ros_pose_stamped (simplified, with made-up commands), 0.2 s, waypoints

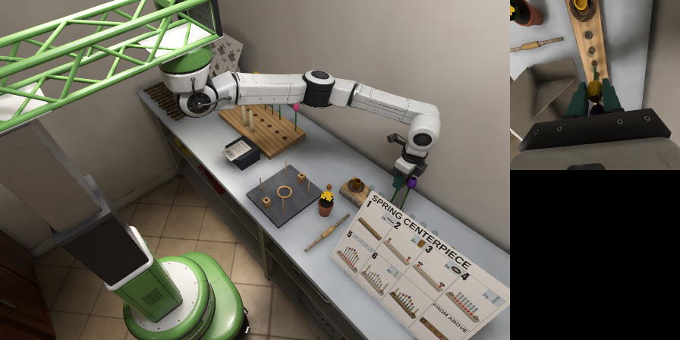R 772 -459 218, -2 -1 -100, 100 -1 -2, 28. Base. Camera 51 -693 1057, 35 55 -76, 79 -61 -8
pose: {position: {x: 0.7718, y: -0.4590, z: 0.2178}, orientation: {x: -0.709, y: -0.705, z: 0.012, w: 0.003}}
gripper: {position: 0.0279}
base: {forward: 0.0000, left: 0.0000, turn_left: 0.000}

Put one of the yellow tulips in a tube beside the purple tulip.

pose: {position: {x: 0.7720, y: -0.4592, z: 0.2174}, orientation: {x: -0.709, y: -0.705, z: 0.012, w: 0.003}}
gripper: {position: 0.0419}
base: {forward: 0.0000, left: 0.0001, turn_left: 0.000}
